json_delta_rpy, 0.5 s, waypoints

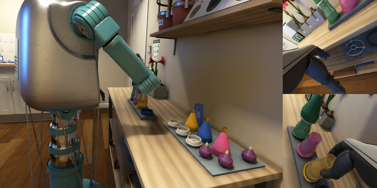R 485 -28 141, 0 1 -100, 99 16 0, 41, tips 15 18 124, 21 73 125, 4 74 125. L 311 302 17, 0 0 -100, -100 0 0, 96, tips 15 12 123, 21 -106 124, 4 -106 125. Base. Camera -186 -795 368, 63 74 -24, 77 -64 5

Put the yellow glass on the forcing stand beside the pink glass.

{"right": {"position": {"x": -0.1, "y": -0.5, "z": -18.8}, "rotation": {"roll": 0.0, "pitch": -0.1, "yaw": 0.0}, "grip": 0.27, "thumb": {"thumb_x": 1.4, "thumb_y": 20.6, "thumb_z": -4.0}, "index": {"index_x": -0.6, "index_y": -13.3, "index_z": -2.9}, "middle": {"middle_x": 0.4, "middle_y": -8.3, "middle_z": -2.2}}, "left": {"position": {"x": -0.1, "y": 0.0, "z": 0.1}}}
